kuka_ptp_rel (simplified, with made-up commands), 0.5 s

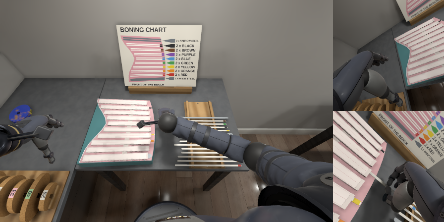R joints 28 22 -58 96 -2 -75 66, 531 -90 805, 6 -3 -100, 99 -11 7, 0, tips 18 37 106, 19 54 108, 7 43 70, -10 40 63, -21 39 57. L joints 8 37 1 144 35 -107 30, 401 268 1034, 0 0 -100, -100 0 0, 96, tips 15 12 123, 21 -106 124, 4 -106 125, -13 -107 122, -28 -104 102. Torso joints 766. Base. Head -13 53. Camera 122 -16 1468, 58 -13 -80, -22 -98 0

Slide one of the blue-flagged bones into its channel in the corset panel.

R: PTP_REL {A1 1.71, A2 -3.90, A3 0.20, A4 -3.64, A5 1.79, A6 -1.29, A7 -1.26}
